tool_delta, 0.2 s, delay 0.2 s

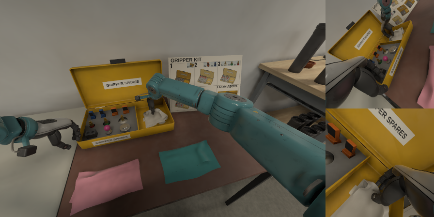R -59 464 512, 3 99 -13, -25 13 96, 22, tips 15 28 124, 21 66 125, 4 66 125. L -328 388 259, 1 100 0, -25 0 -97, 20, tips 15 -29 124, 21 -65 126, 4 -64 125. Base. Head -14 41. Camera 499, 0 66 75, 100 0 0

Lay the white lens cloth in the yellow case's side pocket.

R497486454493500500501t500500500i500500500m500500500 L500500500500500500501t500501500i500500500m500500501 B500500500 E499500
